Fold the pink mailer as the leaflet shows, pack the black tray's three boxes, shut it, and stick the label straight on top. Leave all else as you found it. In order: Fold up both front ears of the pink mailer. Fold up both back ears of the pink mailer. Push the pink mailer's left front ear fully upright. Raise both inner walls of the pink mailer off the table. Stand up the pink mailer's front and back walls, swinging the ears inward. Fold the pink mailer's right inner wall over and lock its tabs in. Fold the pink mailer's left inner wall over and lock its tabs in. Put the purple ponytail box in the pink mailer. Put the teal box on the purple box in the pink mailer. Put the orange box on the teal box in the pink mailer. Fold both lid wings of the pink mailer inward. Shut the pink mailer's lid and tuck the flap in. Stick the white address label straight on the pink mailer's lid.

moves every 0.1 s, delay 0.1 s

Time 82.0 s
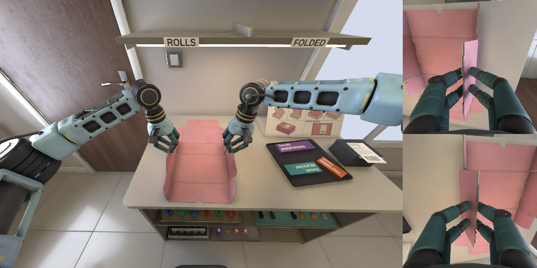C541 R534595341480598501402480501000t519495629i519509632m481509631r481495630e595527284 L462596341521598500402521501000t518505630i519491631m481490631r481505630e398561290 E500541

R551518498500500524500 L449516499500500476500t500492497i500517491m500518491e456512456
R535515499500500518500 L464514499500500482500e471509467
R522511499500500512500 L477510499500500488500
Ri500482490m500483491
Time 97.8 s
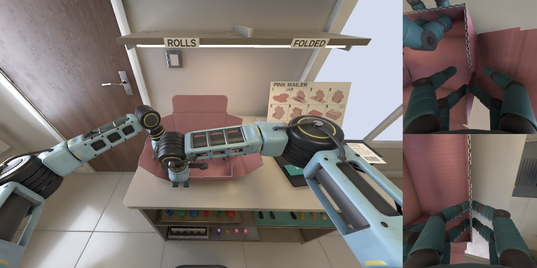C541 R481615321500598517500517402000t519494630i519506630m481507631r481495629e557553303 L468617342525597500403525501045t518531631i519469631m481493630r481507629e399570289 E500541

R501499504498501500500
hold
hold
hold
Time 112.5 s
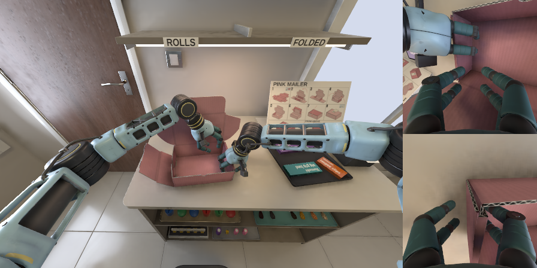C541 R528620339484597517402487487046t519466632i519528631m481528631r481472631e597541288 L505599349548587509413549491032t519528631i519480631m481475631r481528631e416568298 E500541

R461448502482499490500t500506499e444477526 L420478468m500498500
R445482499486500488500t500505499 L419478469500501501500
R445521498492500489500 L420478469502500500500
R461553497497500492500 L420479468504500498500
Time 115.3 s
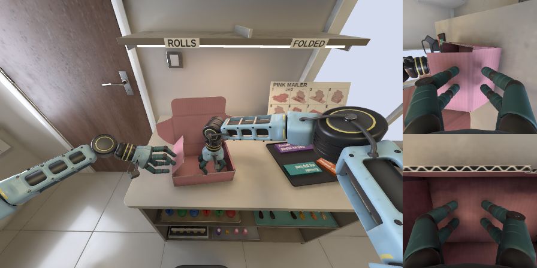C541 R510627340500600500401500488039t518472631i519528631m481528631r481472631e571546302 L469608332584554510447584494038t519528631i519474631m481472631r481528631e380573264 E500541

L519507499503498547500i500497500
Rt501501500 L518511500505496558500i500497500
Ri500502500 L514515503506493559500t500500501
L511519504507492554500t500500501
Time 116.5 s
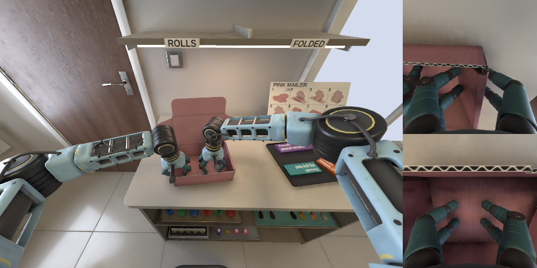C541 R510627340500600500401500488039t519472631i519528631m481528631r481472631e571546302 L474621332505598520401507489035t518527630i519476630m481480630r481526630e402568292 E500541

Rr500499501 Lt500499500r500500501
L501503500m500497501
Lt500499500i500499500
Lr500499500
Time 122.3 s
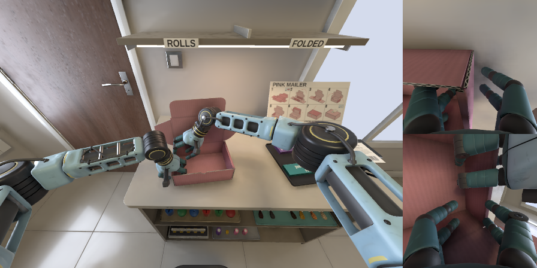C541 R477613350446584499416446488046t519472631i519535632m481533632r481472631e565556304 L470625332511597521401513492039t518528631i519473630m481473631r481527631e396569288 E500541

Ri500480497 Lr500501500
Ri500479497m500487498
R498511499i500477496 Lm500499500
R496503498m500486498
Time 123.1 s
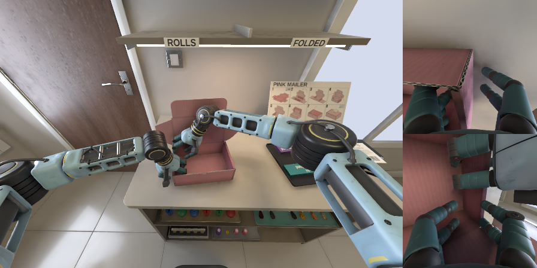C541 R476610349448586498415449488031t519472631i519519630m481520630r481472631e564553303 L471625332511597521401513492040t518528631i519472631m481472631r481528631e396569287 E500541

R555465499504491495500i500502500m500507501 L501484498
R571471497506484493500i500513503m500509501e544481489 L501458498
R579479496508479491500i500516503m500508501e546485486 L496434498498496498500
R582485494508476490500i500512502e545487483 L488422498494490494500
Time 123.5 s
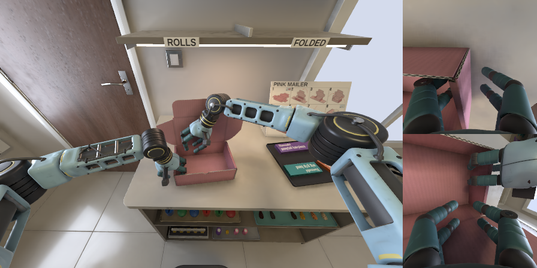C541 R492601349454589497414454476030t519472631i519518630m481525631r481472631e578546299 L470618331511597521401513492040t518528631i519472631m481472631r481528631e395565287 E500541

R582489493508475489500i500507501 L475423496489481488500
R583491493508474488500 L460432494483472482500
R583492495509473488500 L449442496480464478500
R583494497509472488500 L442450500478458477500
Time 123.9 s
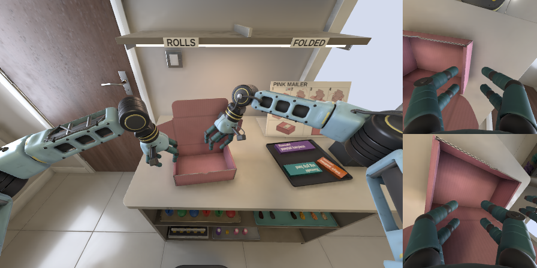C541 R519597347465594495420468449039t519472631i519527631m481527631r481472631e592544292 L462594330521597513408524468040t518528631i519472631m481472631r481528631e387558280 E500541

R583496500508472488500 L439455507477455478500
R583499503508471488500 L437459515478452481500e482490475
R583502508507471489500 L439464524478451484500e490490486
R582505514507470489500e513501490 L443470531477451487500e499490498
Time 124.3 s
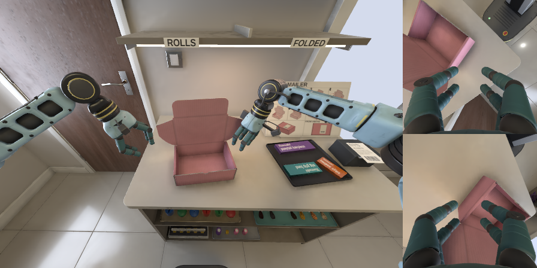C541 R546596348479598496437483424039t519472631i519528631m481528631r481472631e602544286 L443580333539592504443528423040t518528631i519472631m481472631r481528631e381555271 E500541

R580509520506470489500 L453480538476451489500
R578513527505470489500 L467493545475451491500
R575518531505469490500 L480501541479459494500
R572525533504468491500 L491503527486474497500
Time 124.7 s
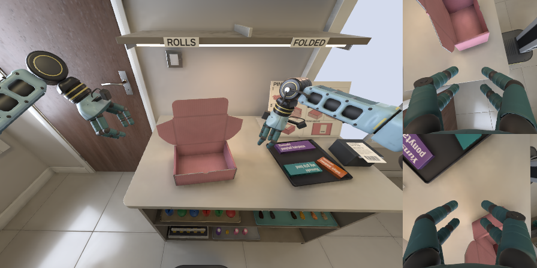C541 R571599355490599498465494407039t519472631i519528631m481528631r481472631e603545285 L429573346549587504495507400040t518528631i519472631m481472631r481528631e384553276 E500541

R565534531504466492500 L497502512
R555545527503465494500
R540545520503469496500
R525533512502479497500
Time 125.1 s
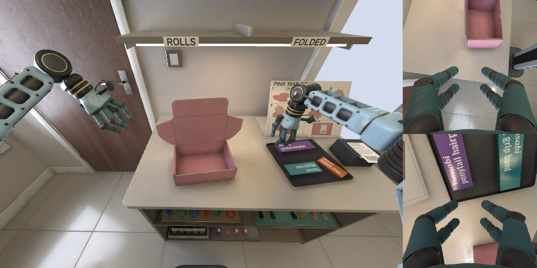C541 R592610365498600499501499400039t519472631i519528631m481528631r481472631e597551290 L427574351550587504511498401040t518528631i519472631m481472631r481528631e385553278 E500541

R513519506502488498500
L500500499
hold
hold
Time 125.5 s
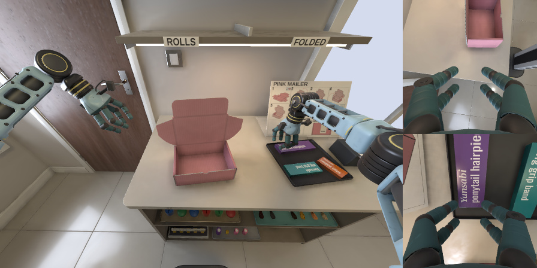C541 R596617367500600500516500401039t519472631i519528631m481528631r481472631e596554291 L427574351550587504511498401040t518528631i519472631m481472631r481528631e385553278 E500541

L500500499
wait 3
R499499498
hold
hold
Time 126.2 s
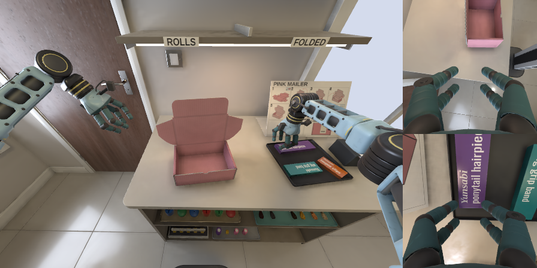C541 R596617368500600500516500401039t519472631i519528631m481528631r481472631e596554291 L427574351550587504511498401040t518528631i519472631m481472631r481528631e386553278 E500541

R500499498
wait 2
B500499500
B502490500
B504476500
R503501499 B507462501
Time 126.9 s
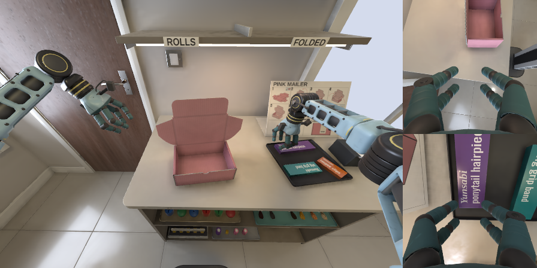C541 R597616368501600500516500401039t519472631i519528631m481528631r481472631e600554291 L428574351550586504511498401040t518528631i519472631m481472631r481528631e389553279 E500541

B508454501
B508455501
B506466500
B503483500
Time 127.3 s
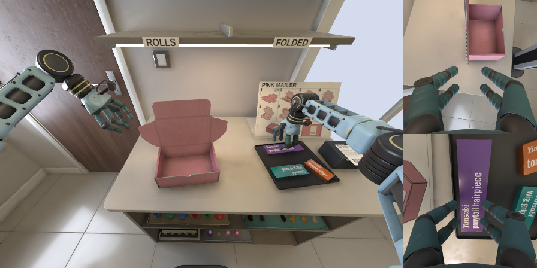C541 R596618367499600500516500401039t519472631i519528631m481528631r481472631e596553290 L427574351549587504511498401040t518528631i519472631m481472631r481528631e385553278 E500541

hold
hold
hold
hold
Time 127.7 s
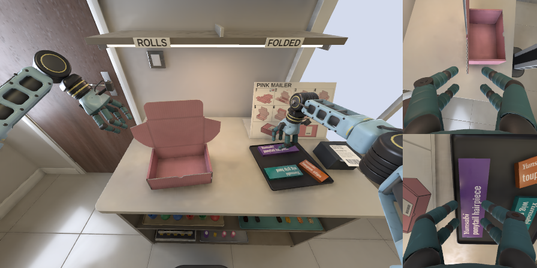C541 R596616367500600500516500401039t519472631i519528631m481528631r481472631e597553291 L427574351550587504511498401040t518528631i519472631m481472631r481528631e386553278 E500541

hold
hold
hold
hold
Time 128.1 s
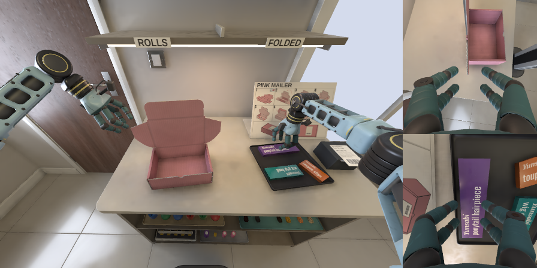C541 R596617367500600500516500401039t519472631i519528631m481528631r481472631e596553290 L427574351549587504511498401040t518528631i519472631m481472631r481528631e385553278 E500541

hold
hold
R501504494500501500500t500497500i500503500m500503500r500497500
R501509490t500487500i500513500m500513500r500487500
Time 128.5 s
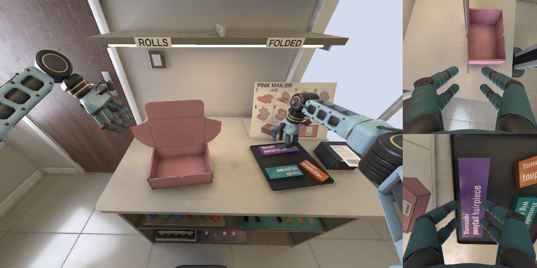C541 R596617367500600500516500401040t519472631i519528631m481528631r481472631e597554290 L427574351550587504511498401040t518528631i519472631m481472631r481528631e385553278 E500541

R501513490
R500515494500501500500
R500514497
R500513498
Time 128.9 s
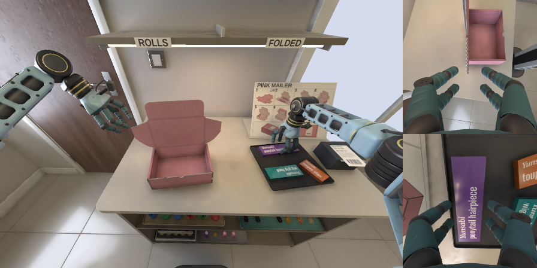C541 R596621365500600500515500401064t519460631i519539631m481539631r481460631e599555289 L427574351550587504511498401040t518528631i519472631m481472631r481528631e385553278 E500541

R500509493
R501504488
R502501485
R502500485
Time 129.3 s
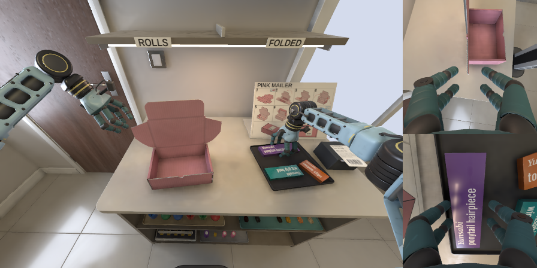C541 R597624363500600500514500401065t519459631i519540631m481540631r481459631e601555286 L427574351550587504511498401040t518528631i519472631m481472631r481528631e386553278 E500541

R501502490
R500504497
R500506500r500501501
R500506501
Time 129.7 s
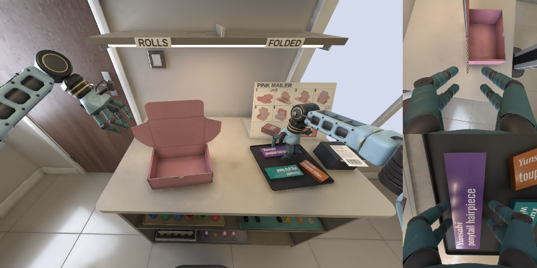C541 R597625361500600500514500401065t519459631i519540631m481540631r481459631e603556285 L427574351550587504511498401040t518528631i519472631m481472631r481528631e385553278 E500541

R500504500
R500502499
hold
Rr500500499
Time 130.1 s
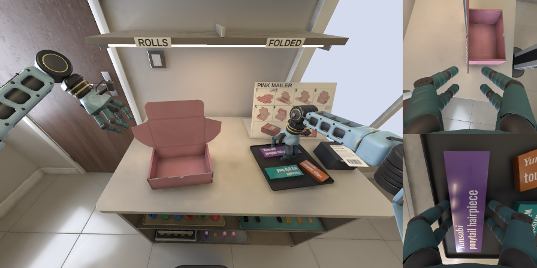C541 R597626361500600500514500401065t519459631i519540631m481540631r481459631e603556286 L427574351550587504511498401040t518528631i519472631m481472631r481528631e386553278 E500541

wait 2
Rt500512500i500489500m500489500r500511500
Rt500504500i500495500m500494500r500506500
Rt500507500i500487499m500487499r500512499
Rt500512498i500479496m500479496r500520496
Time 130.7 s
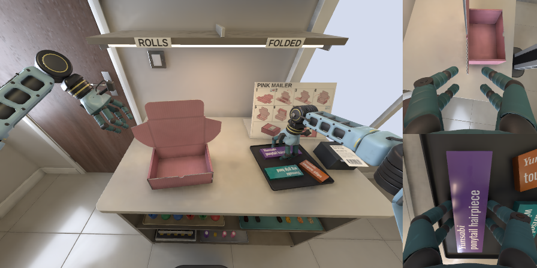C541 R597626361500600500514500401055t519465631i519536631m481535631r481465631e602556286 L427574351550587504511498401040t518528631i519472631m481472631r481528631e386553278 E500541

Rt500514497i500478495m500478495r500521495
Ri500481496
R500496499i500481496r500520496
R500490499t500511498
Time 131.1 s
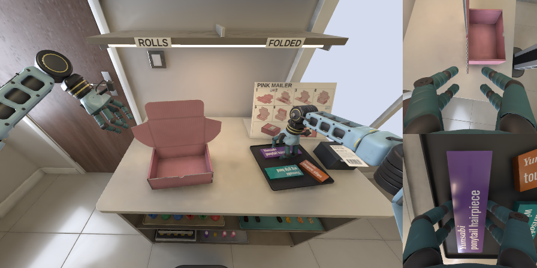C541 R597626361500600500514500401049t519467630i519533631m481533631r481467631e602556286 L427574351550587504511498401040t518528631i519472631m481472631r481528631e386553278 E500541

R499473498
R496450497
R483437493
R464439487
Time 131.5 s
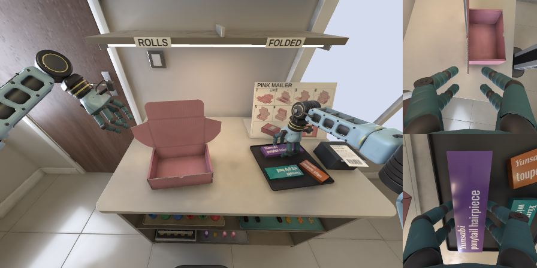C541 R596617361500600500514500401049t519467630i519533631m481533631r481467631e604551284 L427574351550587504511498401040t518528631i519472631m481472631r481528631e385553278 E500541

R445452481
R432466476
R425477474e494486503
R421484473e488488509
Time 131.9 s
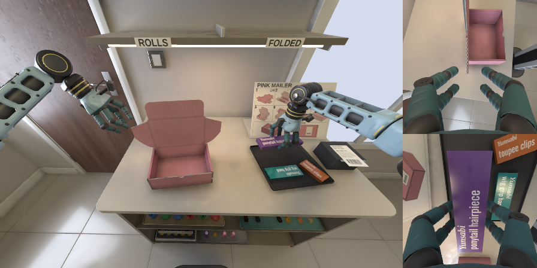C541 R579602356501600501514501401049t519467630i519533631m481533631r481467631e605546283 L427574351550587504511498401040t518528631i519472631m481472631r481528631e386553278 E500541

R420489473499501501500e483489513
R419492474
R418493475
R417495477
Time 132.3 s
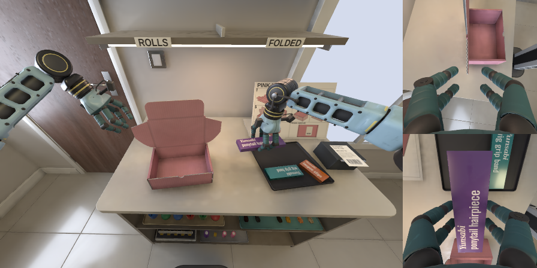C541 R554598348501600501513501401049t519467630i519533631m481533631r481467631e599542287 L427574351550587504511498401040t518528631i519472631m481472631r481528631e386553278 E500541

R417496479
R417498481
R416500484
R416501486e440497523
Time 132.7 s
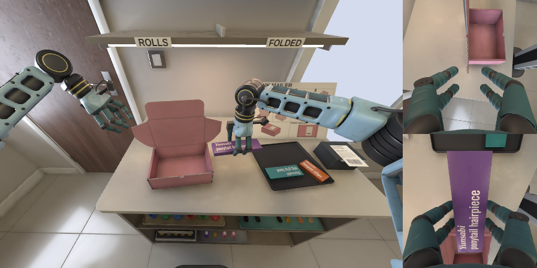C541 R527597342501600500513500401049t519467630i519533631m481533631r481467631e585541295 L427574351550587504511498401040t518528631i519472631m481472631r481528631e386553278 E500541

R416502488e435497519
R416502489
R417503489
R419504490
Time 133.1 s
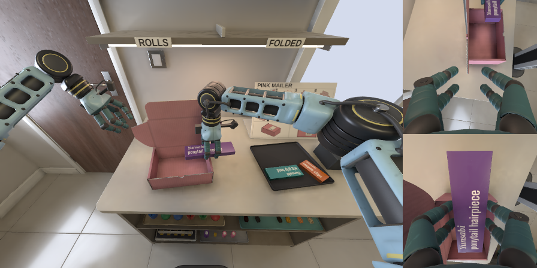C541 R500598339501600500513499401049t519467630i519533631m481533631r481467631e563540301 L427574351550587504511498401040t518528631i519472631m481472631r481528631e386553278 E500541

R433503491
R455502494
R477501496
hold
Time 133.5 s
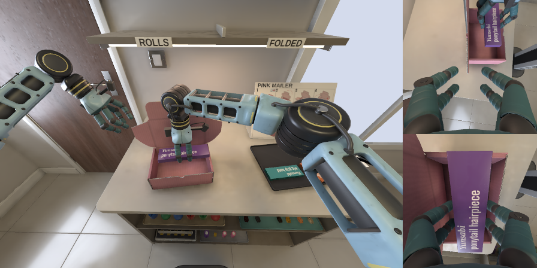C541 R480599336501600500513499401049t519467630i519533631m481533631r481467631e547542301 L427574351550587504511498401040t518528631i519472631m481472631r481528631e386553278 E500541

hold
hold
hold
R502516501
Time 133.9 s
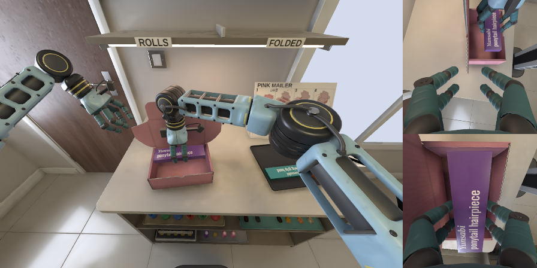C541 R478599336500600500513500401049t519467630i519533631m481533631r481467631e546542301 L427574351550587504511498401040t518528631i519472631m481472631r481528631e386553278 E500541

R503532502500499500500
R504546502
R503550501
R502552499
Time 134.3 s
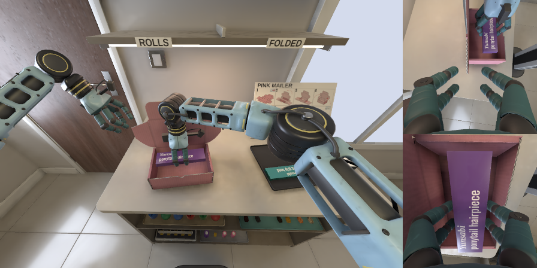C541 R479609337500600500514500401049t519467630i519533631m481533631r481467631e546548302 L427574351550587504511498401040t518528631i519472631m481472631r481528631e386553278 E500541

R501549499
R501539498
R501526499
R501513499
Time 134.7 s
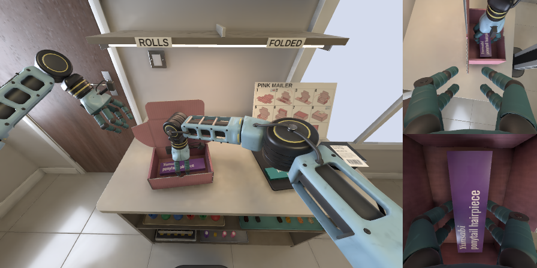C541 R479624337500600499514499401049t519467630i519533631m481533631r481467631e545555302 L427574351550587504511498401040t518528631i519472631m481472631r481528631e386553278 E500541

hold
hold
hold
Rt500505499i500490498m500490498r500510498
R501499499t499500500i500500501m500500501r500499500
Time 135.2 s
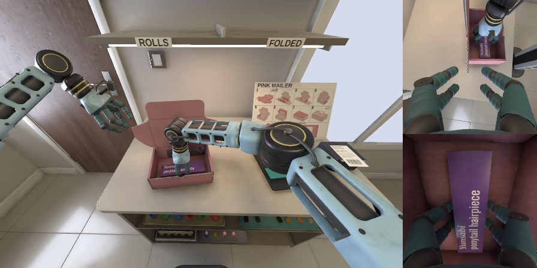C541 R479627337500600500514500401050t519467630i519533631m481533631r481467631e545555302 L427574351550587504511498401040t518528631i519472631m481472631r481528631e386553278 E500541

R501498499t500498500i500502500m500502500r500498500
R501496499t500496500i500504500m500504500r500496500
R501490499t500495500i500506499m500506499r500495500
R501480499t500495501i500505500m500505500
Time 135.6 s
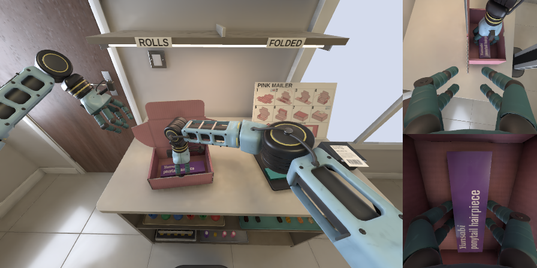C541 R479626337500600500514500401058t519463630i519537631m481537631r481463631e545555302 L427574351550587504511498401040t518528631i519472631m481472631r481528631e386553278 E500541

R502460498i500503500m500503500
R505441497500501500500t500499500i500501500
R517432497
R533435499
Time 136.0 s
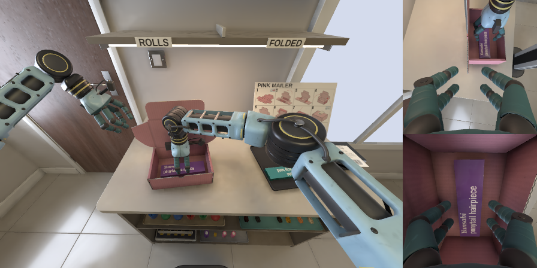C541 R480610337500600500514500401064t519460631i519540631m481540631r481461631e549547302 L427574351550587504511498401040t518528631i519472631m481472631r481528631e386553278 E500541

R553452501
R569470503
R579486503
R583495503
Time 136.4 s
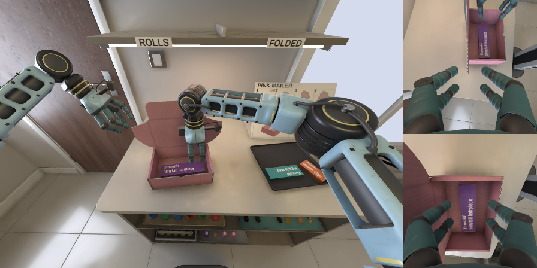C541 R499598338500600501513501401063t519460631i519540631m481540631r481460631e567540301 L427574351550587504511498401040t518528631i519472631m481472631r481528631e386553278 E500541

R584501502
R584504500e564502477
R584506498e561502472
R585507496
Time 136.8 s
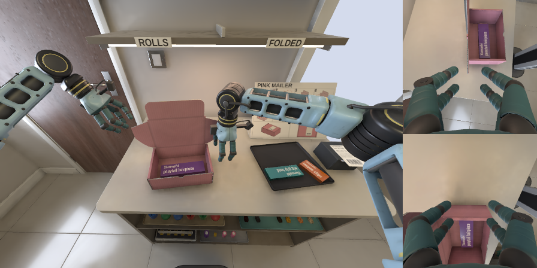C541 R526598339499600501513501401063t519460631i519540631m481540631r481460631e588541294 L427574351550587504511498401040t518528631i519472631m481472631r481528631e386553278 E500541

R585508493
R584508492
R584510490
R583512490
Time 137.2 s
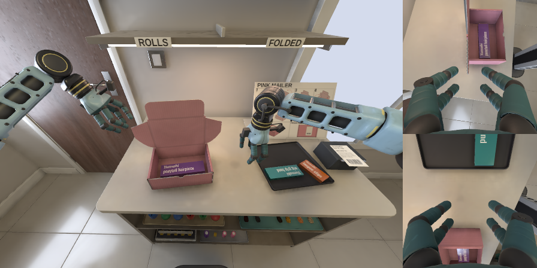C541 R552600337499600500513500401064t519460631i519540631m481540631r481460631e606544281 L427574351550587504511498401040t518528631i519472631m481472631r481528631e386553278 E500541

R582517489
R579524489
R571535490
R559543491
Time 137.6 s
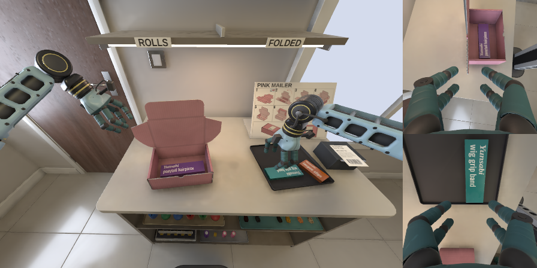C541 R577607334499600500513500401064t519460631i519540631m481540631r481460631e617549268 L427574351550587504511498401040t518528631i519472631m481472631r481528631e386553278 E500541

R540537493
R523523496
R511510498
hold
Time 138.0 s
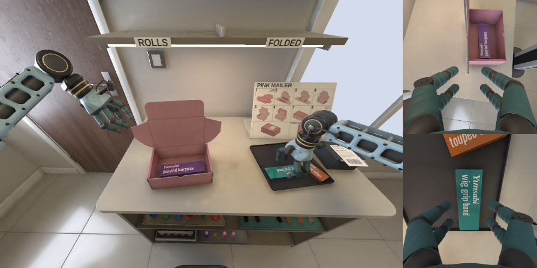C541 R588617333500600500513500401064t519460631i519540631m481540631r481460631e619552263 L427574351550587504511498401040t518528631i519472631m481472631r481528631e385553278 E500541

hold
R500500499
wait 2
R498511499e498500504
R497522500500501500500e498501504
